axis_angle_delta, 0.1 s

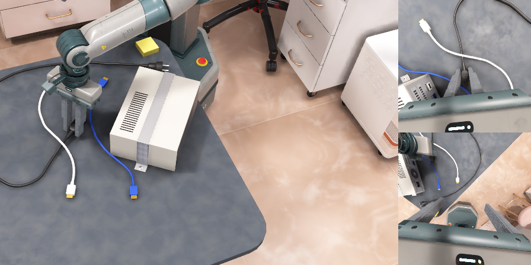R 623 49 269, 0 0 -100, 0 -100 0, 128. L 804 260 24, 14 1 -99, 5 -100 0, 24. Camera 1508 901 1254, -56 -23 -79, -50 86 10

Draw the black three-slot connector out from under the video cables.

right position: 0.0 0.0 0.0; rotation: 0.77 -0.64 -0.01 0.1
left position: -2.8 -0.3 1.3; rotation: 0.01 0.99 -0.11 3.7; gripper: 0.0
